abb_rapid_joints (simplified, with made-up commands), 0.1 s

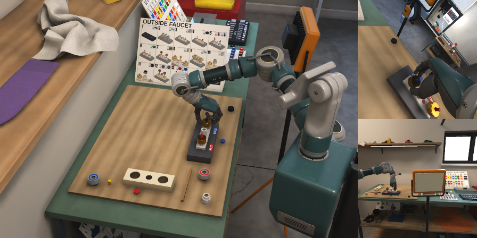R joints 107 39 -120 80 -79 111 -9, 527 -295 88, -1 -1 -100, -72 -69 1, 38, tips 15 20 125, 24 73 126, 6 73 125, -10 40 66, -21 39 60. Torso joints 678. Base. Camera -121 940 1152, 42 -67 -60, -85 -53 0
MoveAbsJ [106.9,39.4,-120.2,80.1,-79.5,110.9,-9.4], v10, fine, tool0;
g_MoveTo 37.6;
Set_thumb [14.8,20.4,124.9];
Set_index [23.5,72.8,125.8];
Set_middle [6.1,73.1,125.2];
Set_ring [-9.8,40.2,66.2];
Set_little [-21.1,38.8,59.7];
Set_torso [678.2];
Set_base [0.0,0.0,0.0];

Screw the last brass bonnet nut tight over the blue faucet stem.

MoveAbsJ [110.7,42.7,-122.7,93.3,-93.3,105.2,-28.7], v600, fine, tool0;
g_MoveTo 37.0;
Set_thumb [14.8,20.0,124.8];
Set_index [23.5,72.7,125.9];
Set_middle [6.2,73.4,125.4];
Set_ring [-9.9,40.2,65.7];
Set_little [-20.8,38.7,59.8];
Set_base [-0.1,-0.1,0.0];
